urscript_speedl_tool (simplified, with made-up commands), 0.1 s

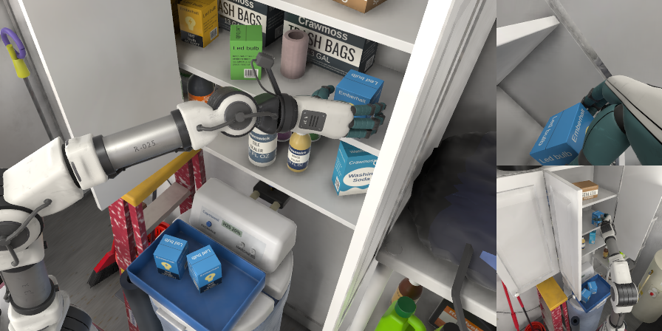R 195 489 629, 61 29 74, 78 -4 -63, 87, tips 15 -4 124, 21 98 126, 4 98 126, -13 98 122. Camera 1991, 1 73 69, 100 -1 0

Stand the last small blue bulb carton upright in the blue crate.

speedl(in_tool([0.020, 0.000, 0.029, 0.18, -0.55, -0.03]), a=5)
rq_move(25)
set_thumb([0.000, 0.000, 0.000])
set_index([0.000, 0.000, 0.000])
set_middle([0.000, 0.000, 0.000])
set_ring([0.000, 0.000, 0.000])
